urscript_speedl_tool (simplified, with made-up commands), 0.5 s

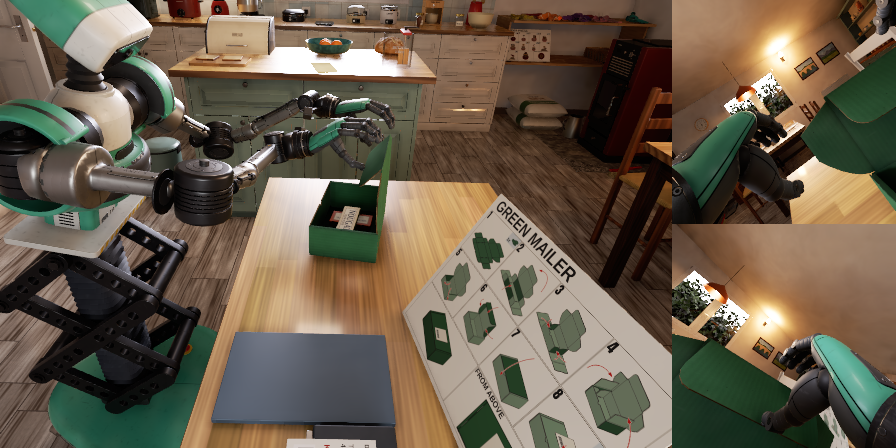R 89 361 922, 89 42 -17, 41 -91 -8, 69, tips 15 -3 123, 21 81 126, 4 82 125, -12 82 122, -28 85 109. L 130 400 1136, 68 70 -22, -68 71 19, 65, tips 15 -6 124, 21 -87 126, 4 -87 125, -12 -87 122, -27 -88 110. Base. Camera 1400, 1 52 85, 100 -3 0

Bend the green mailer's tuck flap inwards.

right: speedl(in_tool([-0.001, -0.031, 0.003, -0.01, 0.00, 0.00]), a=5)
right: rq_move(70)
right: set_thumb([-0.001, 0.008, 0.001])
right: set_index([0.000, 0.012, 0.000])
right: set_middle([0.000, 0.010, 0.000])
right: set_ring([0.000, 0.010, 0.000])
right: set_little([0.003, 0.005, 0.000])
left: speedl(in_tool([0.000, 0.000, 0.000, 0.00, 0.00, 0.00]), a=5)
left: rq_move(81)
left: set_thumb([0.000, 0.000, 0.000])
left: set_index([0.000, 0.000, 0.000])
left: set_middle([0.000, 0.000, 0.000])
left: set_ring([0.000, 0.000, 0.000])
left: set_little([0.000, 0.000, 0.000])
set_base([0.000, 0.000, 0.000])
